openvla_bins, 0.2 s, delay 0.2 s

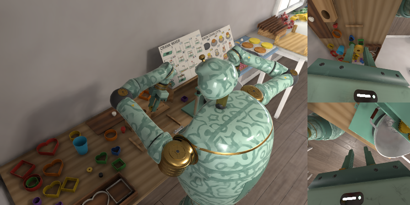R 423 -88 1378, -1 77 64, 5 -64 77, 31. L -7 24 1237, -32 82 48, 46 58 -68, 28. Base. Camera 1943, 0 -76 -65

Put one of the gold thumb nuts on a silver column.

128 128 128 128 128 128 71 128 128 128 128 128 128 1 128 93 128
